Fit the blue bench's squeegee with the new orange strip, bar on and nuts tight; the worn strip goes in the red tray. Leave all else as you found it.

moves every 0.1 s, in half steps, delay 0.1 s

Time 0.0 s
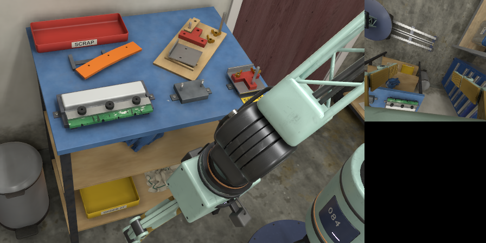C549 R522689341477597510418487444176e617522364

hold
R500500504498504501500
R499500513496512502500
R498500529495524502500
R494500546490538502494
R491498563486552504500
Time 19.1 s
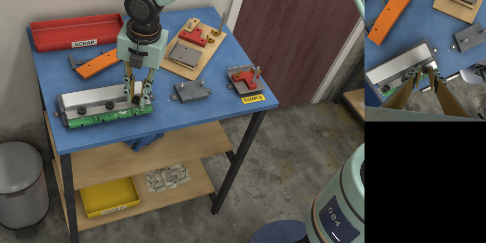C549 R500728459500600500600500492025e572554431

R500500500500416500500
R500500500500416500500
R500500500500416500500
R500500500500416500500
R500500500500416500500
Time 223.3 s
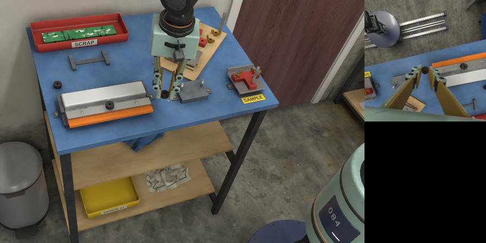C549 R519718458501600500401501485024e586542429

R456498500498428501500
R454498501499428503500
R454500501499432503500
R456500500501442502500
R462500499501456502500
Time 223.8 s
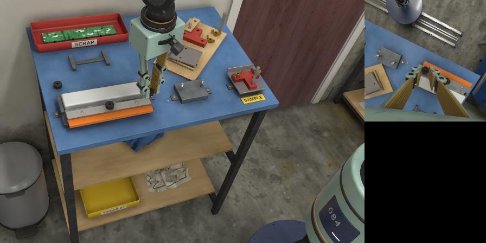C549 R507717458501600500430501429024e580546429

R475500498499472503500
R485500500499484503500
hold
hold
R500500500
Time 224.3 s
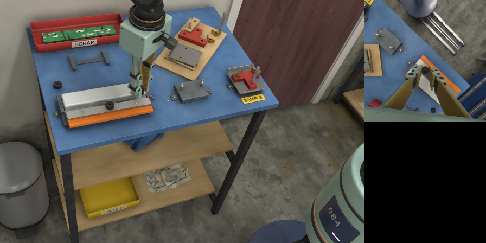C549 R502717458500600500445500417024e579548429

hold
hold
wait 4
R498506501
R496516502
R493528503
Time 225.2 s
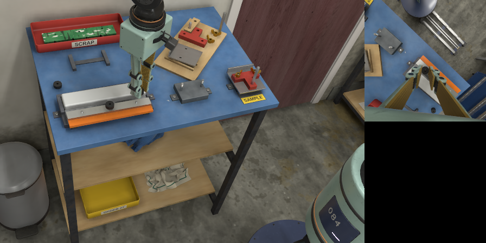C549 R502718458500600500445500417024e578549429

R491536504500502500500
R493534503501502502500
R496530502
R500518500
R500514500
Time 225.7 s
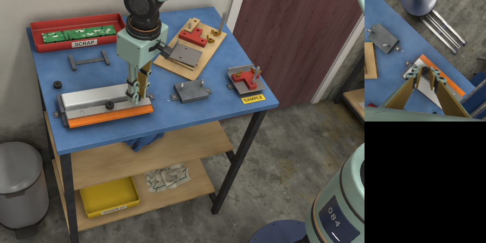C549 R500726459500600500444500417024e573553431

R502510499
R500508500
R500506500
hold
hold
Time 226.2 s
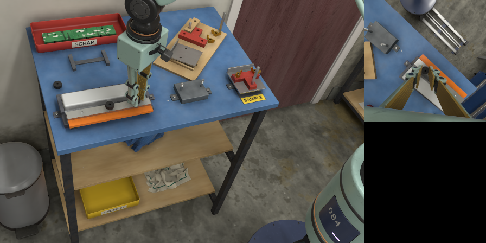C549 R500728459499600500444500417024e573554431

R500502500500508500500
R500502500500518500500
R500502500500538500500
R500502500500558500500
R500502500500572500500
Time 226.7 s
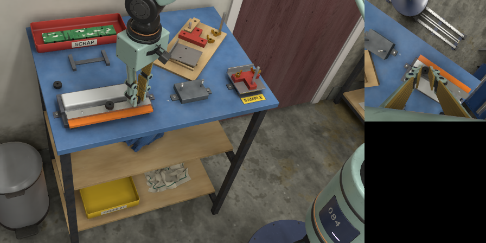C549 R500728459499600500424500435024e573554431

R500502500500580500500
R500502500500584500500
R500502500500584500500
R500502500500584500500
R500502500500584500500
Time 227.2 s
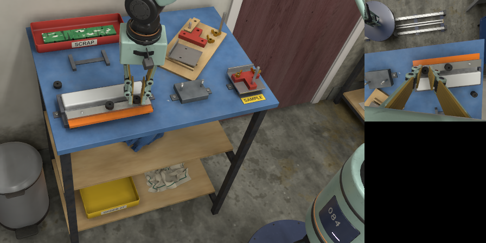C549 R500728459500600500400499504024e573554431

R500502500500584500500
R500502500498584501500
R500502500498584501500
R500502500500582500500
R500502500500582500500
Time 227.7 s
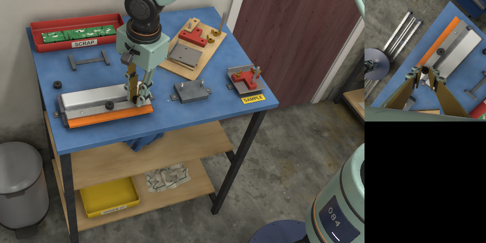C549 R500728459500600500431500572024e573554431

R500502500500584500500
R500502500498584501500
R500502500500584500500
R500502500500584500500
R500502500500584500500
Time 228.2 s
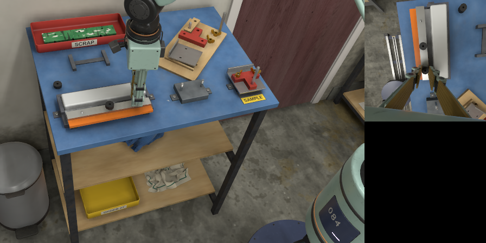C549 R500728459500600501501499600024e572554431

R500502500498584501500
R500502500498584501500
R500502500500582500500
R500502500500582500500
R500502500500584500500
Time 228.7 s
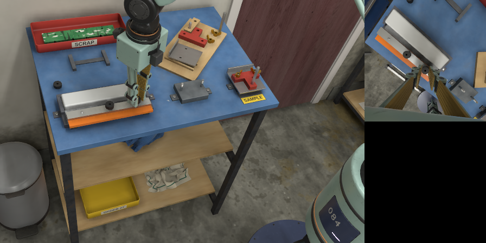C549 R500728459500600500570500571024e572554431

R500502500500584500500
R500502500500584500500
R500502500498584501500
R500502500500584500500
R500502500500582500500
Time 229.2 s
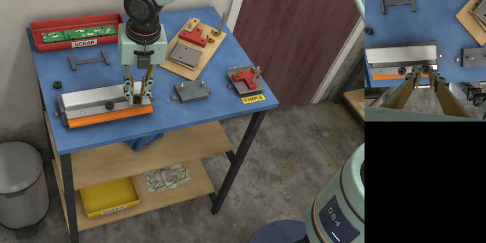C549 R500728459500600500600500502024e572554431

R500502500501582502500
R500502500498584501500
R500502500500584500500
R500502500500584500500
R500502500501584502500
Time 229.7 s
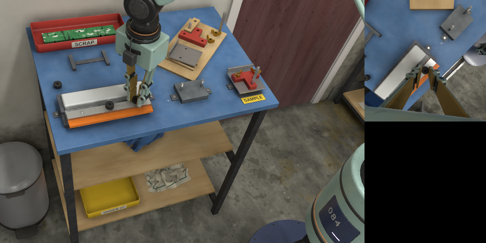C549 R500728459500600500573500432024e572554431

R500502500500584500500
R500502500500584500500
R500502500500580500500
R500502500500574500500
R500502500500564500510
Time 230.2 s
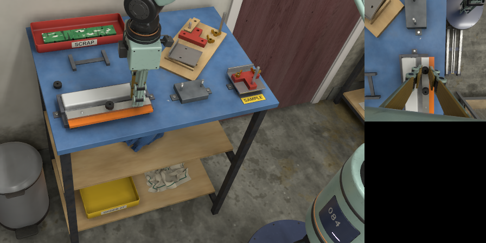C549 R500728459500600500508500400023e572554431

R500502500500544500500
R500502500500522500500
R500502500500500500500
R502500499500480500500
R500500500500458500500
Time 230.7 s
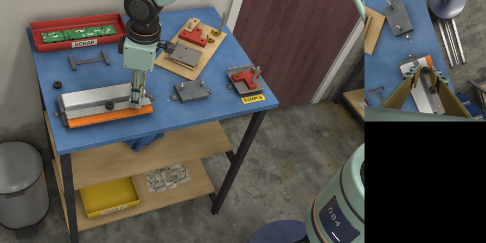C549 R501729459500600500493500400034e572554431

R500498500500440500500
R500500500500426500500
R500500500500418500500
R500500500500416500500
R500500500500416500500
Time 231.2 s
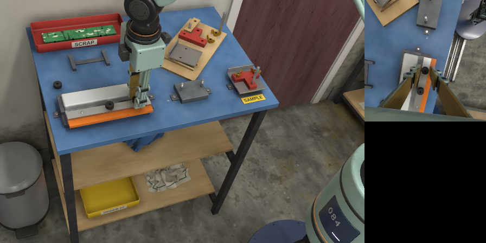C549 R501728459500600500556500417034e572554431

R500500500500416500500
R500500500500416500500
R500500500500418500500
R500500500500418500500
R500500500500416500500
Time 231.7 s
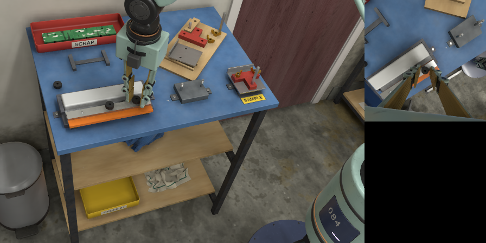C549 R501728459500600500598500480034e572554431

R500500500500416500500
R500500500500418500500
R500500500500418500500
R500500500500416500500
R500500500500416500500
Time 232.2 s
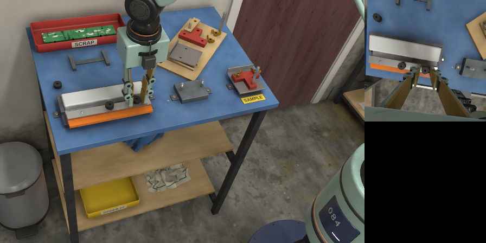C549 R501728459500600500584500554034e573554431

R500500500500416500500
R500500500500416500500
R500500500500416500500
R500500500502418499500
R500500500502418499500
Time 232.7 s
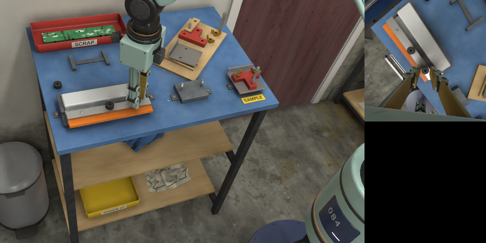C549 R501728459500600500523500597034e572554431

R499500498500416500500
R500500500500416500500
R500500500500418500500
R500500500500418500500
R500500500500416500500
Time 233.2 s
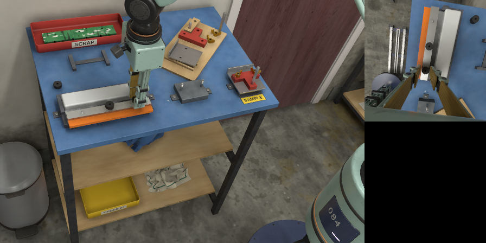C549 R501728458500600500449500586034e572554431

R500500500500416500500
R500500500500416500500
R500500500500416500500
R500500500500418500500
R500498500500418500500
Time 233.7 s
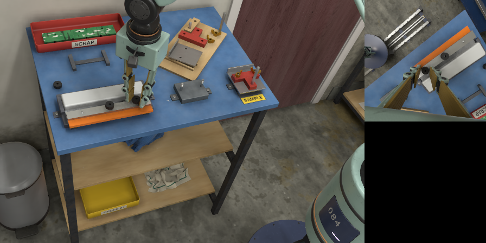C549 R501728458500600500404500526034e572554431

R500500500500416500500
R500500500500416500500
R500500500500416500500
R500500500500418500500
R500500500500420500500
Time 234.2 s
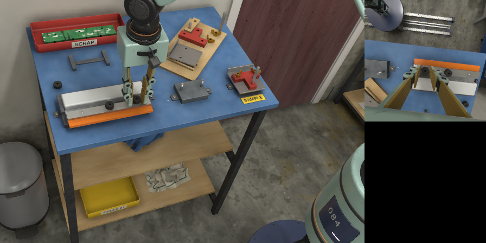C549 R501728458500600500412500452034e572554431

R500500500500426500500
R500500500500440500485
R500500500500462500500
R500500500500480500500
R500500500500492500500
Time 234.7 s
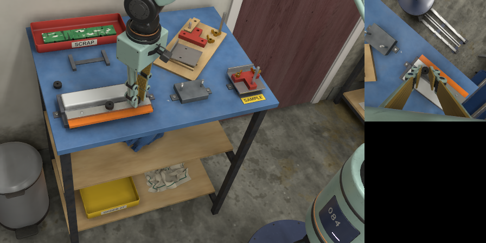C549 R501728458500600500443500418025e572554431

hold
R500500500500500500493
hold
R500500500500500500504
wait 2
R500500500500508500500
R500500500500520500500
R500500500500540500500
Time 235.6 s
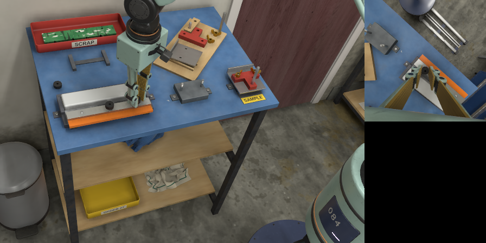C549 R501728458500600500439500421025e572554431

R500500500500558500500
R500500500500572500500
R500500500500578500500
R500500500500582500500
R500500500500584500500
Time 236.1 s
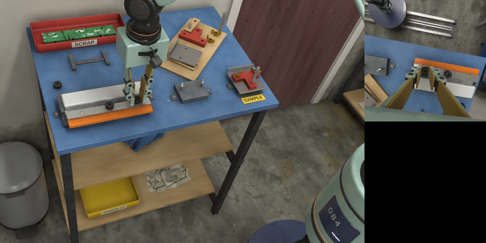C549 R500728458500600500404500474025e572554431

R500500500500584500500
R500500500500584500500
R501500502500584500500
R501500502500582500500
R502500499500582500500
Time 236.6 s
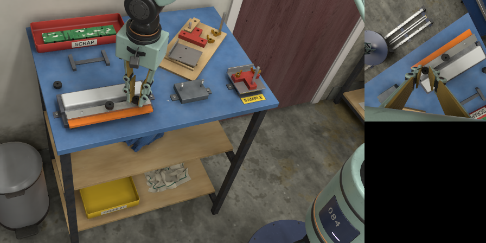C549 R500728459500600500412500548025e572554431

R502500499500584500500
R502500499500584500500
R500500500500584500500
R500500500500584500500
R500500500500584500500
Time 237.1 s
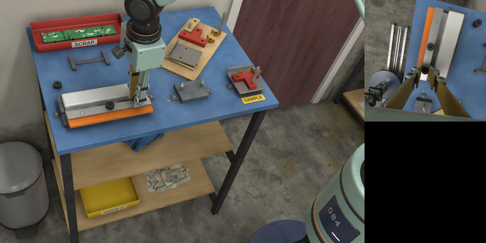C549 R500728459500600500471500596025e572554431

R500500500500584500500
R500500500500582500500
R500500500500582500500
R502500499500584500500
R501500497500584500500
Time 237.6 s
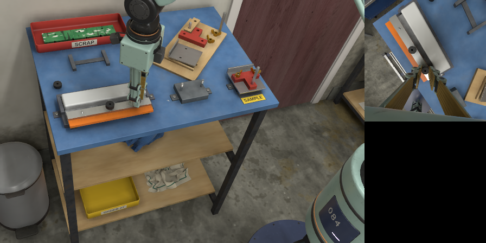C549 R500728459500600500546500589025e572554431

R501500497500584500500
R499500498500584500500
R499500498500584500500
R499500498500584500500
R501500497500584500500
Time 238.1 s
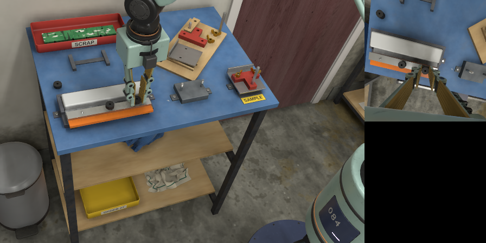C549 R501728459500600500595500532025e572554431

R499500498500584500500
R499500498500582500500
R499500498500582500500
R499500498500584500500
R499500498498584501500
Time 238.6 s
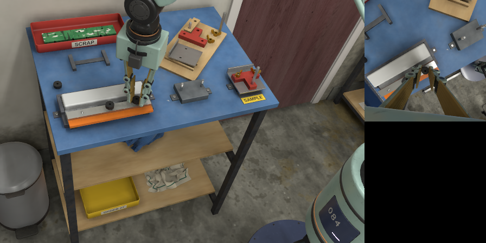C549 R501728459500600500590500457025e572554431

R499500498498584501500
R499500498500584500500
R499500498500582500500
R499500498500582500500
R499500498500582500500
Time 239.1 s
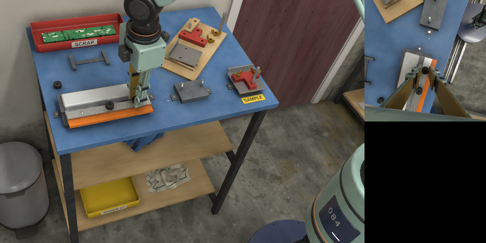C549 R501728459500600500535500406025e572554431

R499500498500576500500
R500500500501564502510
R500500500501544502509
R500500500500522500500
R500500500500500500500
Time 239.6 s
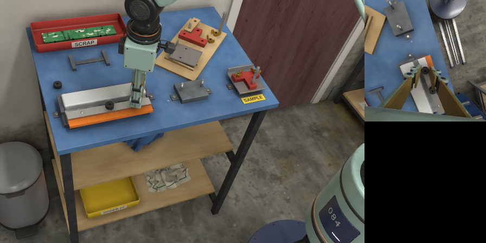C549 R501728459500600500487500401034e572554431

R500500500500480500500
R500500500500458500500
R498500501500438500500
R500500500500426500500
R500500500500420500500
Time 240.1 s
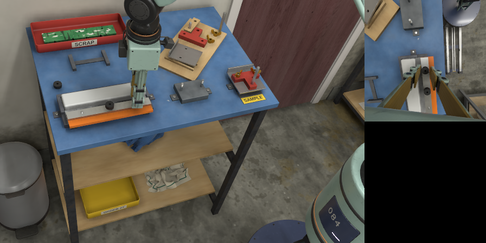C549 R501728459500600500528500404034e572554431

R500500500500416500500
R500500500500416500500
R500500500500416500500
R500500500500416500500
R500500500500416500500
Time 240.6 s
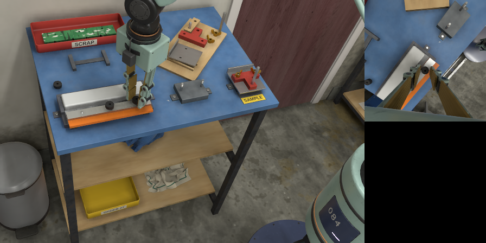C549 R500728459500600500587500451034e572554431

R500500500500418500500
R500500500500418500500
R500500500500416500500
R500500500500416500500
R500500500500418500500
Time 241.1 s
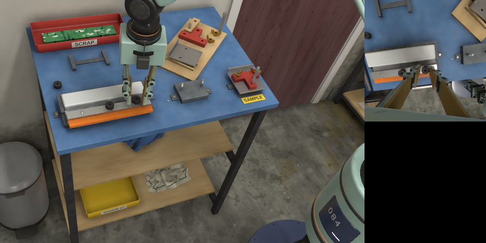C549 R501728459500600500597500525034e573554431

R500500500500418500500
R500500500502416499500
R500500500502416499500
R499500498500416500500
R500500500500416500500
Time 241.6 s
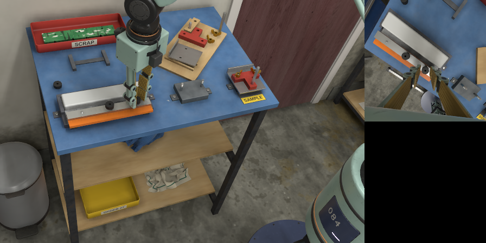C549 R500728458500600500552500585034e572554431

R500500500500418500500
R500500500500418500500
R500500500500416500500
R500500500500416500500
R500500500500416500500
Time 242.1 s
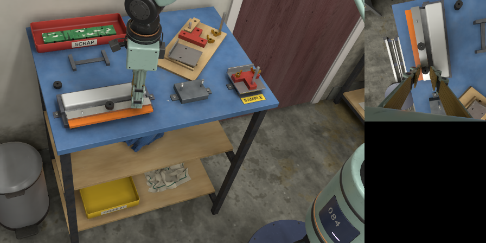C549 R500728458500600500478500598034e572554431

R500500500500418500500
R500500500500418500500
R500500500502416499500
R500500500502416499500
R500500500500416500500
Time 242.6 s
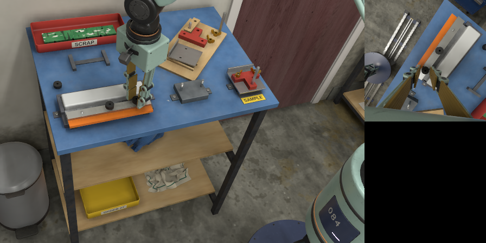C549 R500728458500600500416500555034e572554431

R501500502500416500500
R501500502500418500500
R500500500500418500500
R500500500500418500500
R500500500500416500500
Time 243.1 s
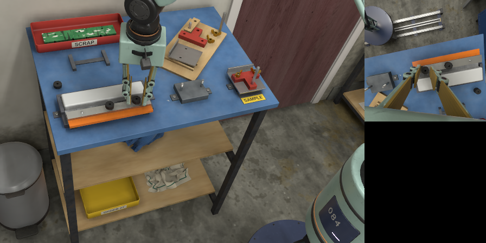C549 R501728459500600500402500481034e572554431

R499500498500416500500
R500500500500420500500
R500500500500426500500
R500500500500440500485
R500500500500462500500
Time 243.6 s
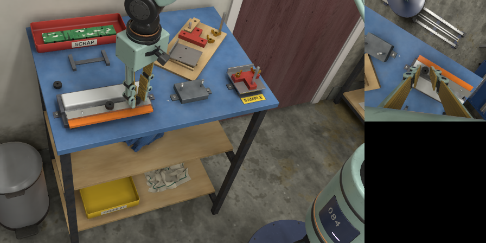C549 R500728459500600500436500423034e572554431

R500500500500480500500
hold
hold
hold
R500500500500500500492
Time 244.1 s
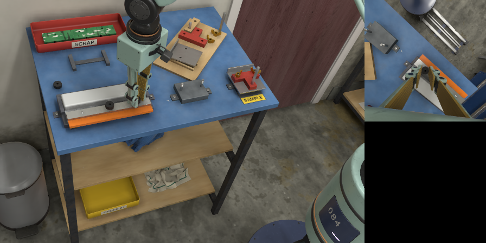C549 R500728459500600500443500418025e572554431

hold
hold
R500500500500508500500
R500500500500520500500
R500500500500538500500
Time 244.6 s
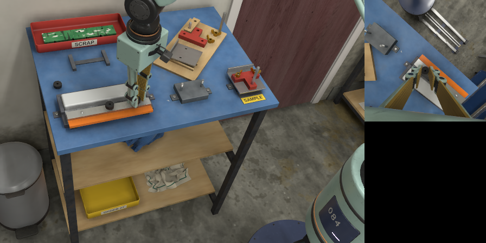C549 R500728459500600500438500421025e572554431

R500500500500556500500
R500500500500572500500
R500500500500580500500
R500500500500582500500
R500500500500584500500
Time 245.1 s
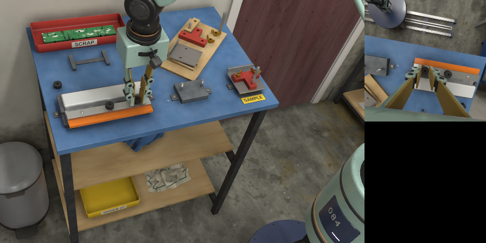C549 R500728459500600500403500474025e572554431

R500500500500584500500
R500500500500584500500
R500500500500582500500
R500500500500582500500
R500500500500584500500
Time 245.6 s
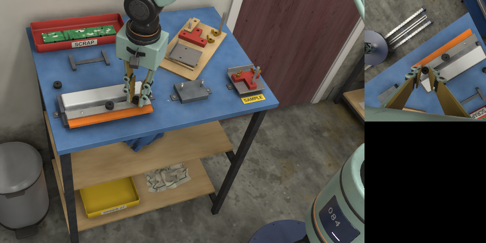C549 R500728459500600500412500548025e572554431

R500500500500584500500
R502500499500584500500
R502500499500584500500
R502500499500584500500
R502500499500582500500
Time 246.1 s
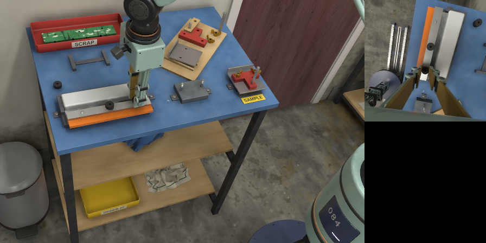C549 R500728459500600500471500596025e572554431

R502500499500582500500
R502500499500584500500
R502500499500584500500
R502500499500584500500
R502500499500584500500
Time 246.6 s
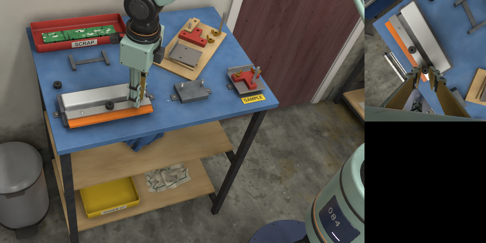C549 R500729459500600500546500589025e572554431

R502500499500582500500
R502500499500582500500
R502500499500584500500
R502500499500584500500
R502500499500584500500
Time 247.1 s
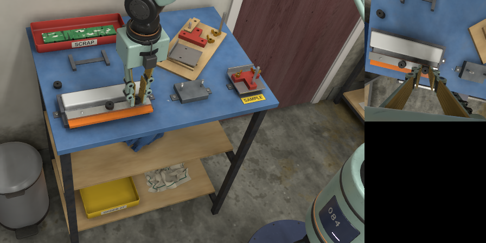C549 R501729459500600500595501532025e572554431

R499500498500584500500
R499500498499582498500
R500500500499582498500
R500500500500584500500
R500500500499584498500
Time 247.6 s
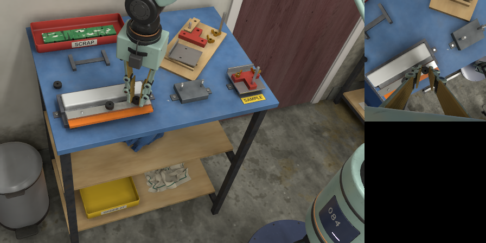C549 R501729459499600500590501457025e573554431

R499500498499584498500
R500500500500584500500
R500500500500584500500
R500500500500584500500
R500500500500580500500
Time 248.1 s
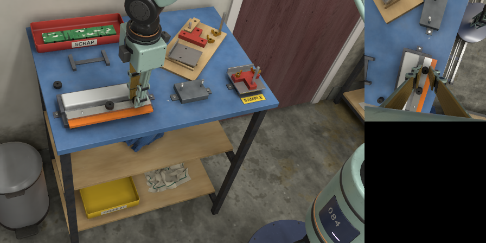C549 R501729459500600500535501406025e572554431

R500500500498574501500
R500500500498564501510
R500500500500544500509
R500500500500522500500
R500500500498500501500
